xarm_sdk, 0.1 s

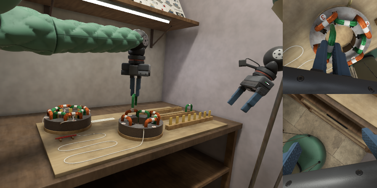R 413 -192 995, 27 47 -84, 86 -51 0, 110. L 643 128 1006, 1 -1 -100, -62 -79 0, 11. Base. Camera -12 406 1115, 89 -42 -15, -42 -91 6
right.set_servo_cartesian([413.2, -192.4, 994.8, -179.7, -33.1, 59.3])
right.set_gripper_position(850)
left.set_servo_cartesian([643.5, 128.4, 1006.2, 180.0, -0.4, -38.0])
left.set_gripper_position(82)
base.move(0.0, 0.0, 0.0)

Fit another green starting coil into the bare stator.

right.set_servo_cartesian([413.1, -191.6, 995.2, -179.6, -33.1, 59.2])
left.set_servo_cartesian([634.0, 158.6, 994.1, 179.8, -0.1, -34.3])
left.set_gripper_position(0)
base.move(0.0, -0.1, 0.0)
